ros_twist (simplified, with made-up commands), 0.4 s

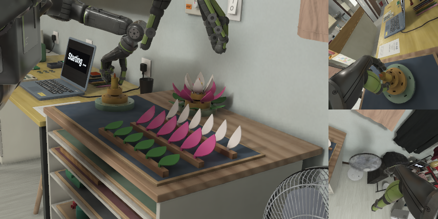R 422 -379 387, 0 -1 -100, 100 0 0, 96, tips 15 -12 123, 21 106 124, 4 106 125, -13 107 122, -28 104 102. L 287 514 109, -2 -1 -100, 83 -56 -2, 37, tips 15 -21 124, 24 -73 125, 6 -73 125, -10 -40 66, -22 -39 60. Base. Camera 334 -1085 493, 9 95 -29, 100 -8 4

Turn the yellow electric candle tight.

right_twist: {linear: {x: 0.000, y: 0.000, z: 0.000}, angular: {x: 0.00, y: 0.00, z: 0.00}}
right_gripper: {position: 0.096}
right_thumb: {thumb_x: 0.000, thumb_y: 0.000, thumb_z: 0.000}
right_index: {index_x: 0.000, index_y: 0.000, index_z: 0.000}
right_middle: {middle_x: 0.000, middle_y: 0.000, middle_z: 0.000}
right_ring: {ring_x: 0.000, ring_y: 0.000, ring_z: 0.000}
right_little: {little_x: 0.000, little_y: 0.000, little_z: 0.000}
left_twist: {linear: {x: 0.000, y: 0.000, z: 0.000}, angular: {x: 0.00, y: 0.00, z: 0.00}}
left_gripper: {position: 0.024}
left_thumb: {thumb_x: 0.000, thumb_y: -0.011, thumb_z: 0.000}
left_index: {index_x: 0.000, index_y: 0.017, index_z: 0.000}
left_middle: {middle_x: 0.000, middle_y: 0.013, middle_z: 0.000}
left_ring: {ring_x: 0.000, ring_y: 0.000, ring_z: 0.000}
left_little: {little_x: 0.000, little_y: 0.000, little_z: 0.000}
cmd_vel: {linear: {x: 0.000, y: 0.000}, angular: {z: 0.000}}
